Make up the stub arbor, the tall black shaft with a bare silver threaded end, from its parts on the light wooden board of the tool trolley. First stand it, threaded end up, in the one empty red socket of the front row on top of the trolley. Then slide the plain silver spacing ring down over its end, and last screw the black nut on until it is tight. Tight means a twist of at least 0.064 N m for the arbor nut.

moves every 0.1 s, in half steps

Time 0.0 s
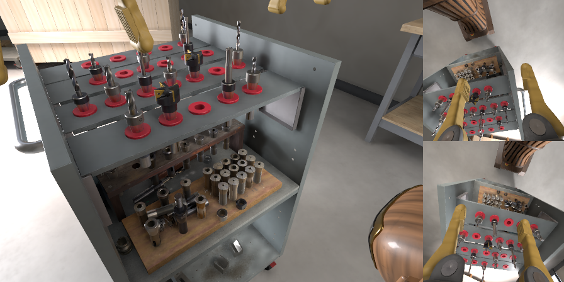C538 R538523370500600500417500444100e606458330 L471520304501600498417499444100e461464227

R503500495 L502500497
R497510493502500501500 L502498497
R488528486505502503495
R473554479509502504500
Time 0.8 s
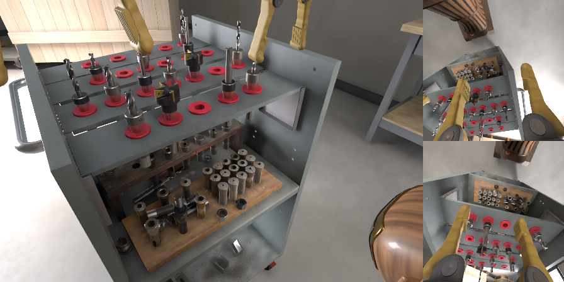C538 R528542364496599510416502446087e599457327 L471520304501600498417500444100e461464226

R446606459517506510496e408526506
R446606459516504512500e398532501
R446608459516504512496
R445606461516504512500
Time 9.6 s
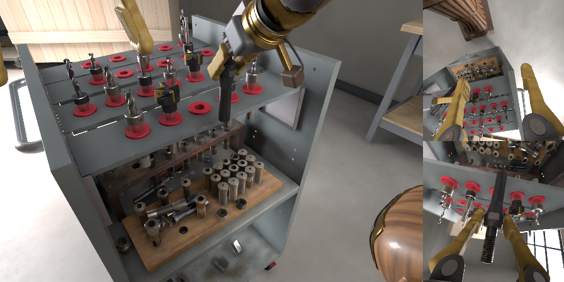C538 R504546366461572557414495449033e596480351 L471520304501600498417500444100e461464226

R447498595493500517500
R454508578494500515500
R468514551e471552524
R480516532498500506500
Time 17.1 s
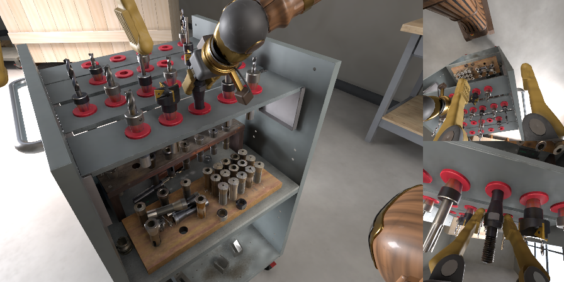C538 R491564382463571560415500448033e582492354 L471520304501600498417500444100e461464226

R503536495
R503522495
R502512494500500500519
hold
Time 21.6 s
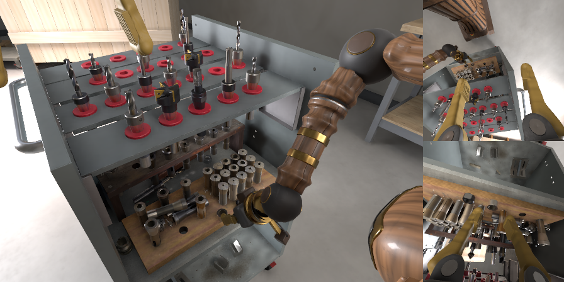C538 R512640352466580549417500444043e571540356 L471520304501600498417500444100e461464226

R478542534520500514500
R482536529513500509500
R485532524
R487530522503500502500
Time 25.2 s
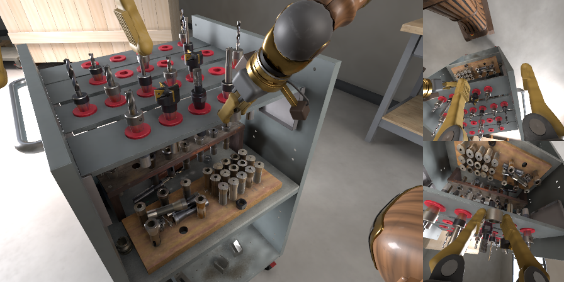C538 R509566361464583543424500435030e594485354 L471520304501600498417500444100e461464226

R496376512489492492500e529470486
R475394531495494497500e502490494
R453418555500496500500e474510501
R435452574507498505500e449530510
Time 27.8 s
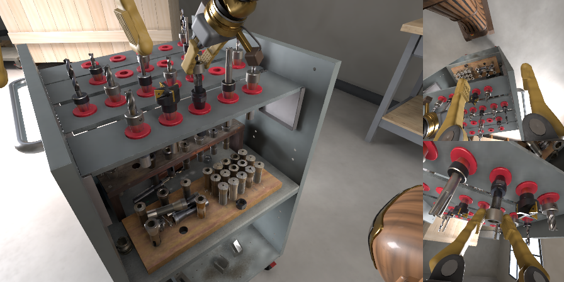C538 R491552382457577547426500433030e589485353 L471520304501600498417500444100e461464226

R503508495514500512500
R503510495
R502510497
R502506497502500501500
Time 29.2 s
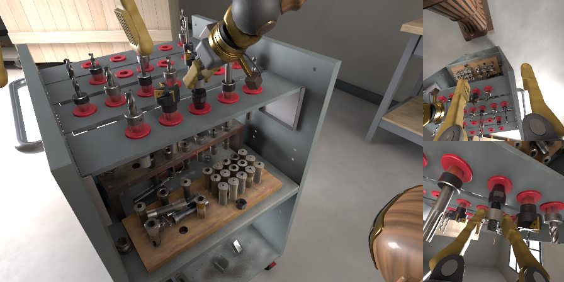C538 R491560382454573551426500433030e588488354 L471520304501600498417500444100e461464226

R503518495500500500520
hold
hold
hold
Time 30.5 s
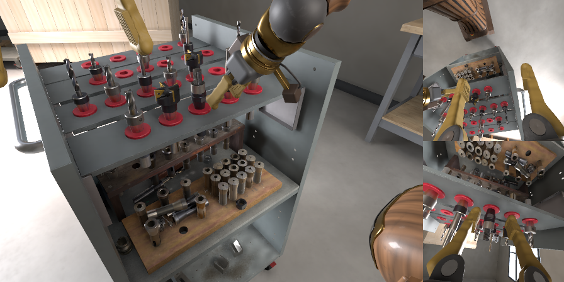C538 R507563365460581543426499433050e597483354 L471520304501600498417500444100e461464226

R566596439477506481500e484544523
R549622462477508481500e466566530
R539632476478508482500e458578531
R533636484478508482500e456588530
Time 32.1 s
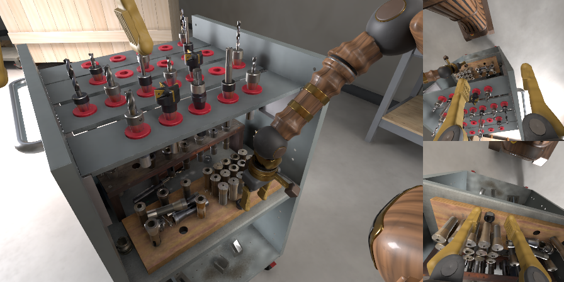C538 R526639361493599509417499444047e583528363 L471520304501600498417500444100e461464226

R503498495501500498500
hold
hold
hold
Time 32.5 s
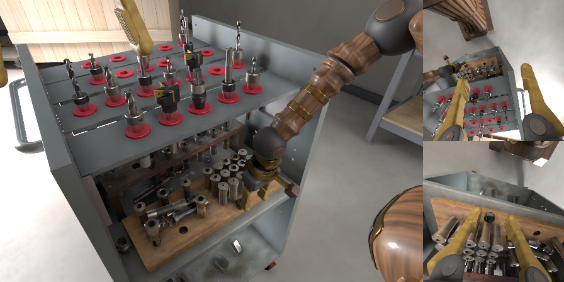C538 R526639361494599509417500444047e583528363 L471520304501600498417500444100e461464226

R493510510
R485524524
R475542539
R471550544
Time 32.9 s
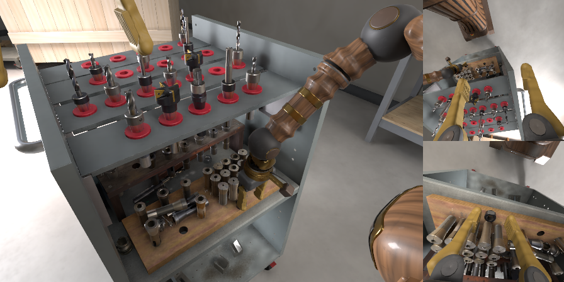C538 R524643365494599509417500443047e581532362 L471520304501600498417500444100e461464226

R476550537
R484546526
R492540511e483570478
R498536503
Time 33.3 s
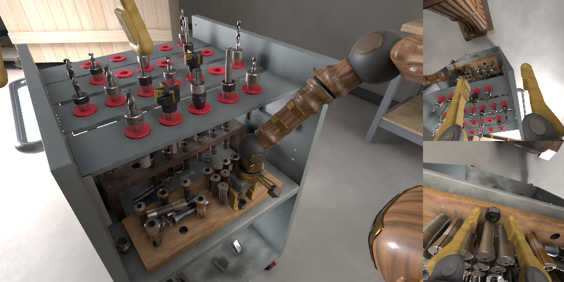C538 R520652371494599508417500443047e577541359 L471520304501600498417500444100e461464226

R501524498
hold
hold
hold
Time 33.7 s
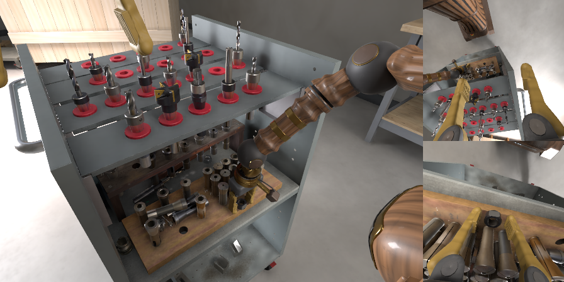C538 R520656371494599509417500444047e577545358 L471520304501600498417500444100e461464226

hold
R502496497500500500460
R502496497500500500460
R503496495500500500460
R503496495502500501465
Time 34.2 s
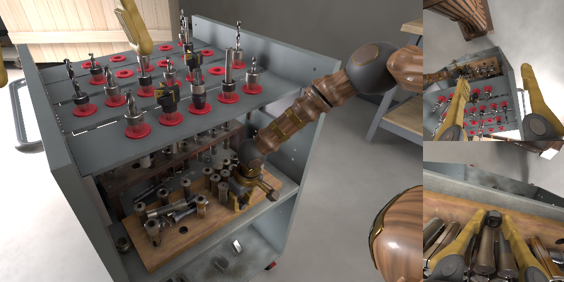C538 R520656371494599508417500444030e577545358 L471520304501600498417500444100e461464226

hold
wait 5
R502496497
hold
hold
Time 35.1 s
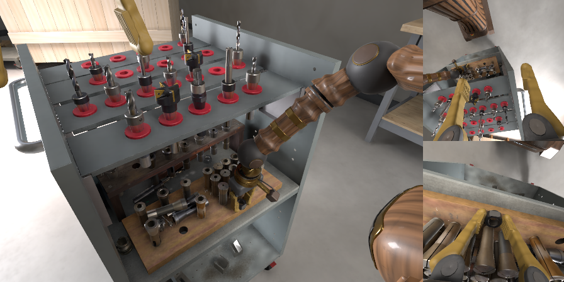C538 R519656371494599509417500444029e577545358 L471520304501600498417500444100e461464226

R502496497
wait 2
R503474495505500503500
R502448494513500506500
R496416492524500515500e505436513
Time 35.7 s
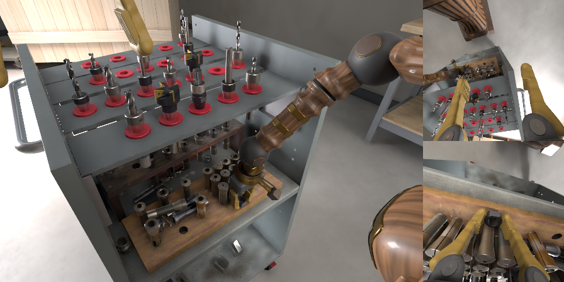C538 R519651371491599513418500443029e577541359 L471520304501600498417500444100e461464226

R489394487532500520500e504424512
R486378485534500522500e509420511
R483370483529498521500e514424508
R486368482518496513500e513418502
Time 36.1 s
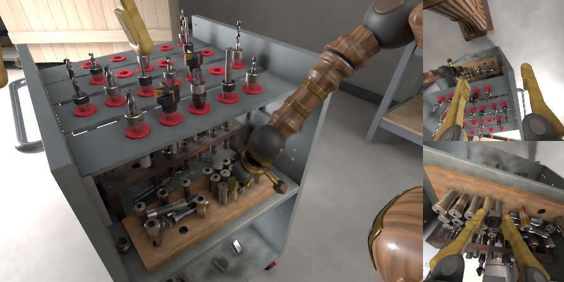C538 R516630369478593531418500443029e580525362 L471520304501600498417500444100e461464226

R487366481507494505500e506414495
R488368479500492497500e505412489
R486368478496492495500e506416485
R486366478495492494500e510420483
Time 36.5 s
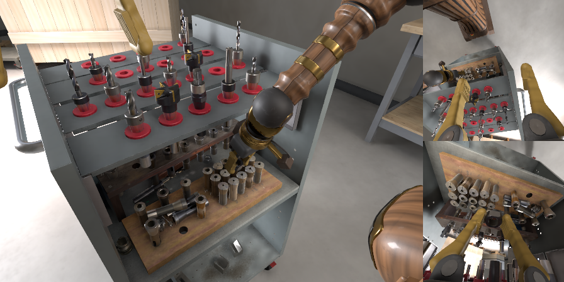C538 R513607366477592530421500439029e584508361 L471520304501600498417500444100e461464226

R486366478495492494500e513430482
R486366478493490495500
R486366478493490495500
R486366478493492495500e516456484
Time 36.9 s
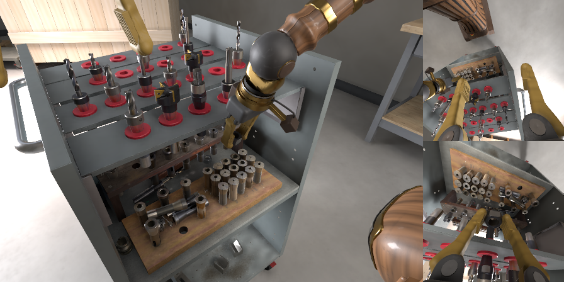C538 R511584363478594526424500435029e588493357 L471520304501600498417500444100e461464226

R486366478495492497500e510464485
R485366477495492497500e508470486
R485368480495490497500e502474487
R480372486495484494500e493486490
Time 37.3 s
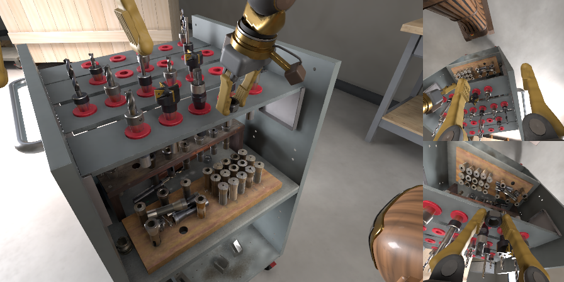C538 R508561360479595522428500431029e593484353 L471520304501600498417500444100e461464226

R479382495493470490500
R474412509491440481500
R473444520490410476500e445552515
R472476532491388471500e421572518
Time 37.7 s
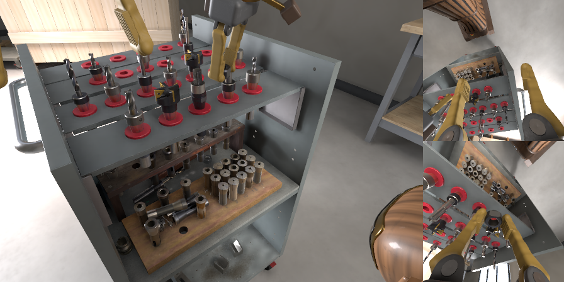C538 R503546362484598510459502409029e591483352 L471520304501600498417500444100e461464226

R473492537491380471500e404578508
R474502543494378474500e393574495
R474506543501378478500e390568483
R473508545507378483500e394562473
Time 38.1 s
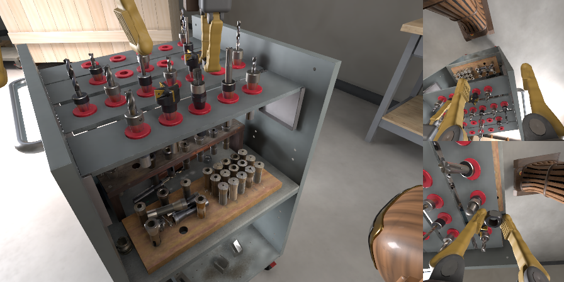C538 R498546370497600499530500405029e578493353 L471520304501600498417500444100e461464226

R474508543509382487500
R479508537508398489500
R484510530506418492500
R490516525506450495500
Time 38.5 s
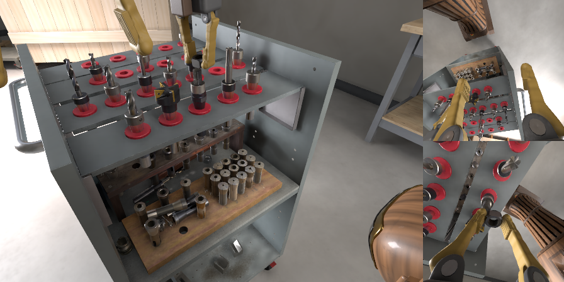C538 R493548377503600502578499437029e566498348 L471520304501600498417500444100e461464226

R493518517504474498500
R500516507
hold
hold
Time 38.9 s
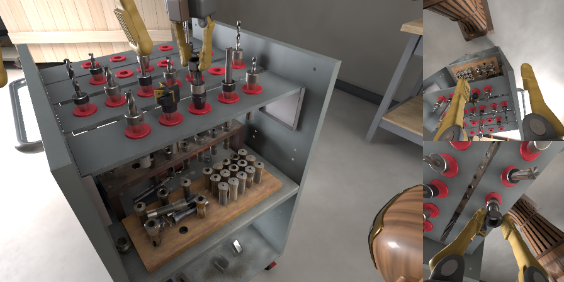C538 R491550380503600504582499442029e562501346 L471520304501600498417500444100e461464226

hold
hold
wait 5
R510504490
R510508490
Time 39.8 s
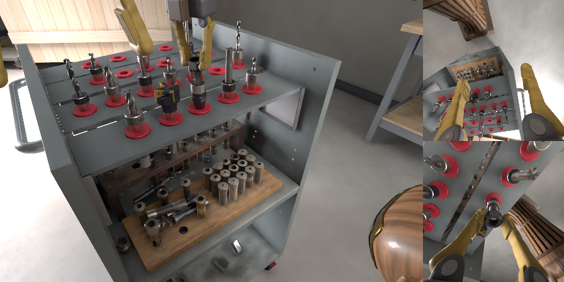C538 R491550380503600504581500442029e562501346 L471520304501600498417500444100e461464226

R510512490
R511512491
R513508495
R515504496499500502500
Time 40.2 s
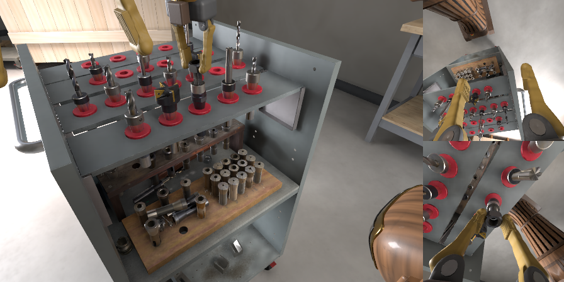C538 R492552380503600504582500442029e562501347 L471520304501600498417500444100e461464226

R515504496496500502500
R512506494491500506500
R510504490486500510500
R509504487484498513500
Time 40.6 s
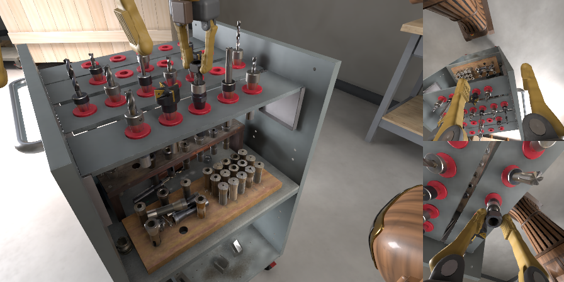C538 R492552381499600498581499442029e564502348 L471520304501600498417500444100e461464226

R509504487484498513500
R510506485489498509500
R508504486
hold
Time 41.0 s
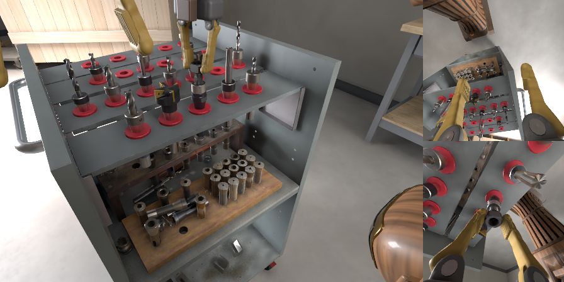C538 R492553381494599492581500442029e566503350 L471520304501600498417500444100e461464226

hold
hold
R508502489502544497500
R507502490505590493500e472520485
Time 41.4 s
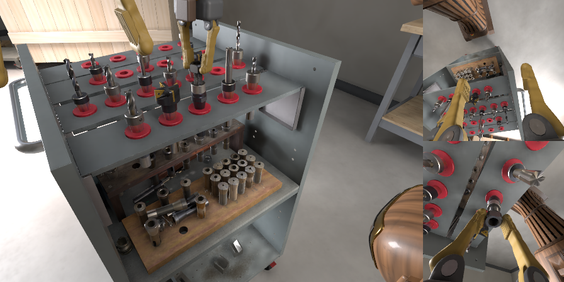C538 R492553381494600493573500432029e566503350 L471520304501600498417500444100e461464226

R509502491505624493500e476514488
R509502491503632495500e478514489
R507502490502632497500e476510485
R507502490501634498500e472512485
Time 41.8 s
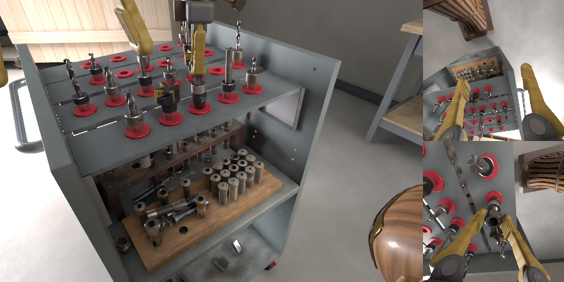C538 R492553381494600500504500400029e569501351 L471520304501600498417500444100e461464226

R507502490500634500500e467514484
R507502490500636500500e464516482
R507502490497636500500
R507502490497636500500
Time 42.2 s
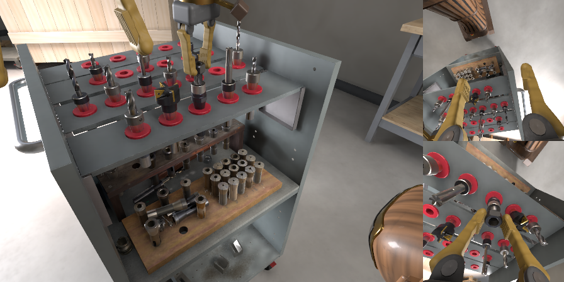C538 R492553381496600505430500428029e569498350 L471520304501600498417500444100e461464226

R507502490497634500500
R504502491500634500500
R504502491500634500500e444536472
R505502489500634500500e440540474
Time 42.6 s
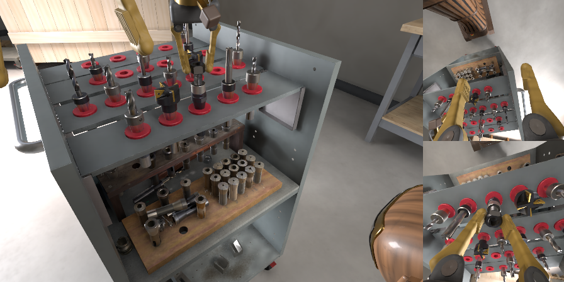C538 R492553381500600506400500501029e566496347 L471520304501600498417499444100e461464226

R505502489500634500500e440548474
R506504487498634499500
R509504487500634497500
R510504485500634497500
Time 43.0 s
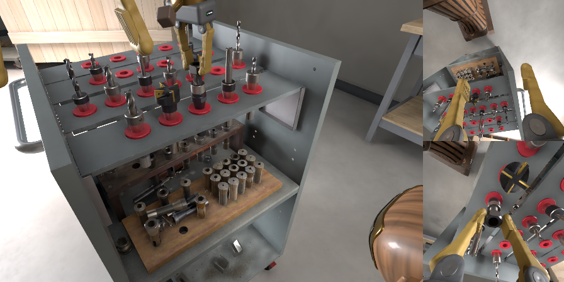C538 R492553381504600504431500573029e561498344 L471520304501600498417500444100e461464226

R512504486500628497500
R513504485501622498500
R514504483500590500500
R514504483500550500500
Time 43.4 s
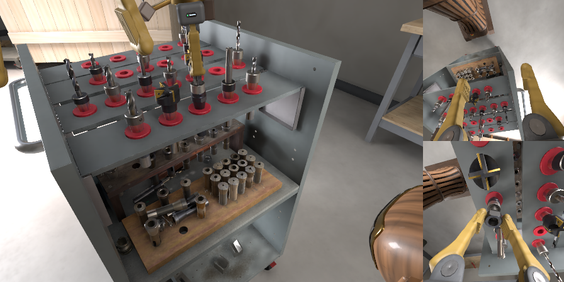C538 R492553381507600500491500600029e557500341 L471520304501600498417500444100e461464226

hold
hold
hold
R512504486499454502513
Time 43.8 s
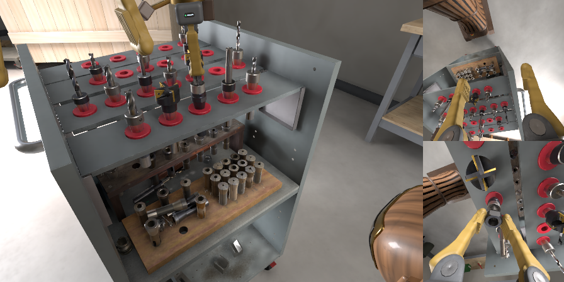C538 R492553381507600500494500600029e557500341 L471520304501600498417500444100e461464226

R512504486499408502500e485538504
R511504488499368502500e491532506
R514502490499356502500e493528510
R511502491499352502500e492526504
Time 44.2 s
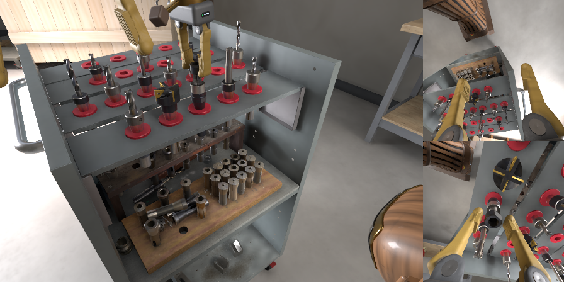C538 R492553381504600504428500570042e560498343 L471520304501600498417500444100e461464226

R510500490499350502500e488528506
R507502490499350502500e487534505
R509500491498350499500e482538502
R509500491498350499500
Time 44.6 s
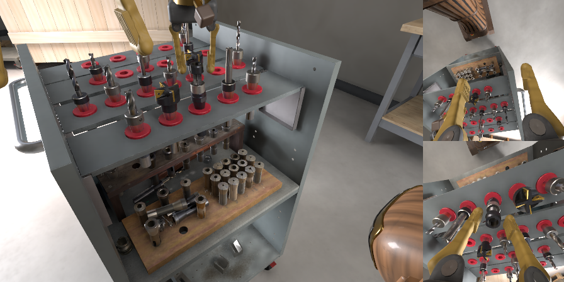C538 R491553381500600504401500487042e564498346 L471520304501600498417500444100e461464226

R507500493498350499500
R507502493498350499500
R509500494500352500500
R510500493500352500500
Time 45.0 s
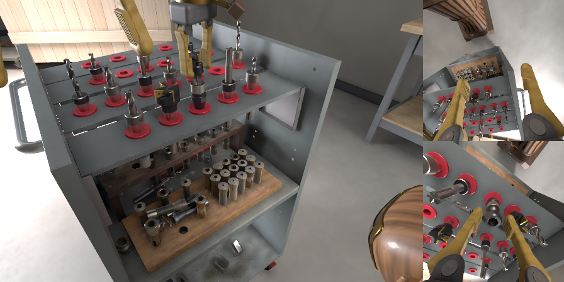C538 R491553381497600502448500415042e565499348 L471520304501600498417500444100e461464226

R510500490500350500500e465544494
R510502490500350497500e459550488
R510502490500350497500e456550486
R510502493501350498500
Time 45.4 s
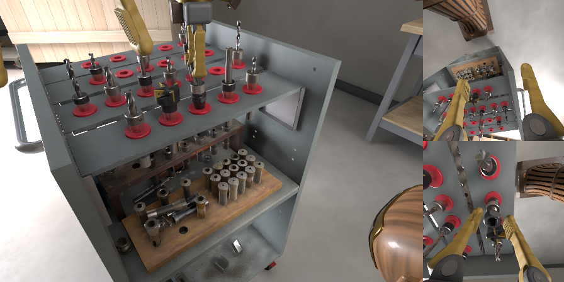C538 R492553380498600499534499406042e565501349 L471520304501600498417500444100e461464226

R510502490501350498500
R510500490501350498500
R510500490503350500500
R510500490502348501500
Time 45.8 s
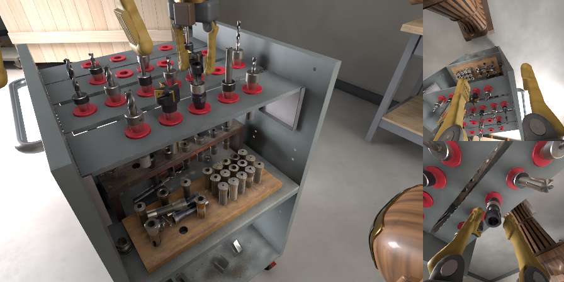C538 R492553380500600499595500468042e564502348 L471520304501600498417500444100e461464226

R513500489502348501500
R511500491502350501500e464536484
R510502490502354501500e466536486
R510504490502390501500e465536487
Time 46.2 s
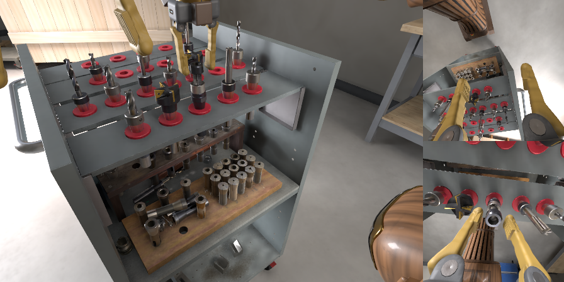C538 R492553380500600499585500553042e564503349 L471520304501600498417500444100e461464226

R510502490500438500500e464528482
hold
hold
hold
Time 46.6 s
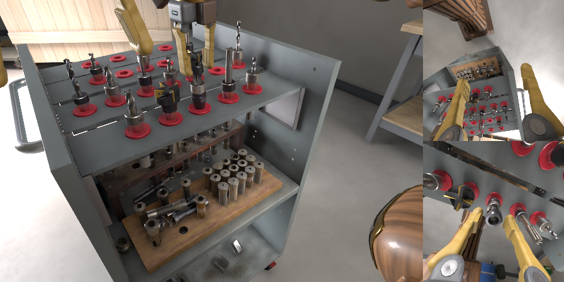C538 R492553380500600499575500566042e564504349 L471520304501600498417500444100e461464226

R510502490503550500478
R510502490503598500500
R510502490501638498500
R509502491500646500500e461526479
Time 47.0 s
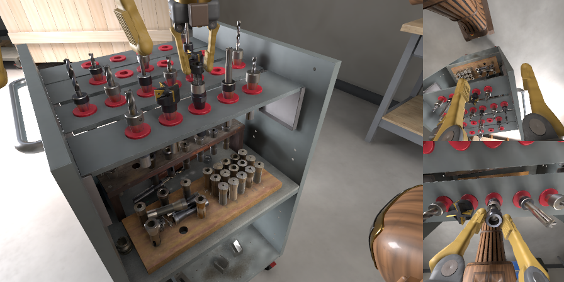C538 R492553380500600500599500516030e564503349 L471520304501600498417500444100e461464226

R510500490500650500500e461528482
R510500490501648498500
R511500488501650498500
R511502488501648498500
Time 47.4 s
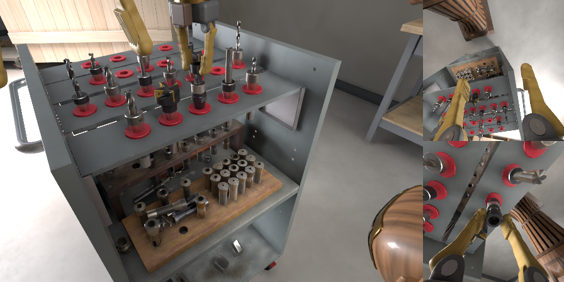C538 R492553381500600499574500432030e564502348 L471520304501600498417500444100e461464226

R511502488501648498500
R512502486501648498500e463528483
R510502485501648498500
R510502485501648498500
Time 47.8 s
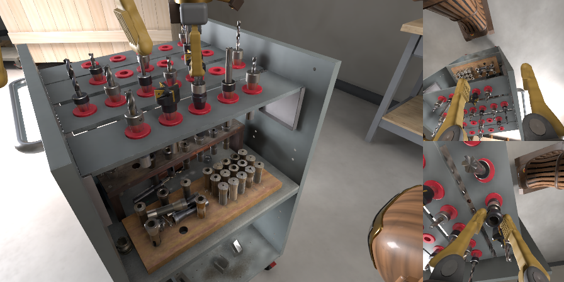C538 R492553381500600500493500400030e564501348 L471520304501600498417500444100e461464226

R510502485498648499500
R510502485498648499500
R510502485500648500500e464530484
R510502485500648500500
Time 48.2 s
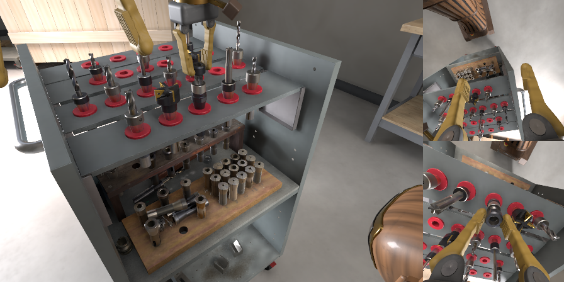C538 R492553381500600500418500443030e564500347 L471520304501600498417500444100e461464226

R510502485500648500500
R508502486500650500500
R508502486500650500500
R508502486500650500500e457532484
